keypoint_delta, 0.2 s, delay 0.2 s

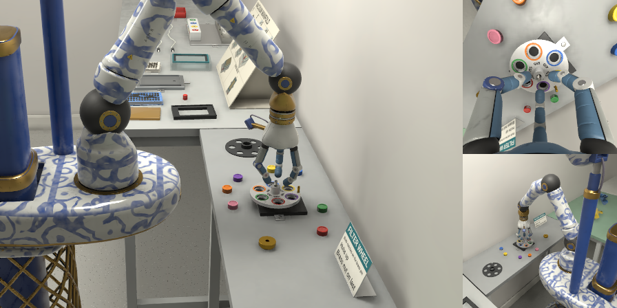R 141 743 1398, 0 100 0, 92 0 38, 34, tips 0 -25 146, 21 13 147, -22 13 147. Base. Camera 817, 2 44 90, 100 -4 0

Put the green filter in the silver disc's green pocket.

R557492489498499489498500507t500501500i501500500m499500500 B500500500
